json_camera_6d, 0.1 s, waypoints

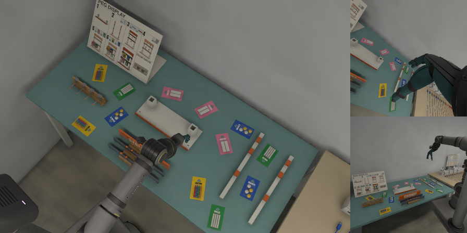R -2 111 1269, -4 43 90, 72 -61 32, 81, tips 13 -10 103, 18 89 104, 3 90 105. Base. Camera 2453, 4 -43 -90
{"arm": {"position": [-0.002, 0.111, 1.269], "rotation": [-0.690, -0.663, 0.289, 0.723, -0.612, 0.321], "gripper": 0.081, "thumb": [0.013, -0.010, 0.103], "index": [0.018, 0.089, 0.104], "middle": [0.003, 0.090, 0.105]}, "base": [0.000, 0.000, 0.000]}

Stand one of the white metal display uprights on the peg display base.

{"arm": {"position": [-0.002, 0.111, 1.269], "rotation": [-0.690, -0.664, 0.288, 0.723, -0.611, 0.322], "gripper": 0.081, "thumb": [0.013, -0.010, 0.103], "index": [0.018, 0.089, 0.104], "middle": [0.003, 0.090, 0.105]}, "base": [0.022, 0.002, 0.016]}
